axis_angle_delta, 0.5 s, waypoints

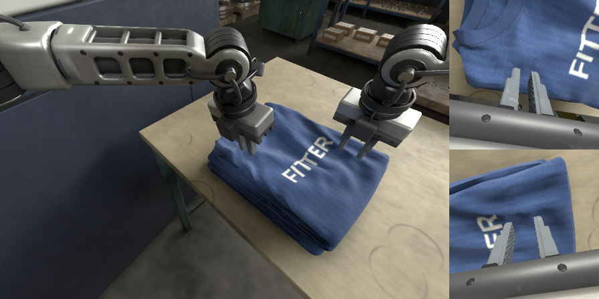R 417 -271 922, 12 -13 -98, -69 -73 1, 28. L 421 -50 920, 10 -23 -97, -68 -73 10, 13. Base. Head 0 49. Camera 117 -1 1255, 66 0 -75, 0 -100 0

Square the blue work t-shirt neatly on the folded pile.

right position: 5.4 3.0 -0.1; rotation: 0.36 0.90 -0.26 0.1; gripper: 1.3
left position: 1.3 4.8 -0.1; rotation: 0.71 0.67 -0.22 2.0
base: 0.0 0.0 0.0
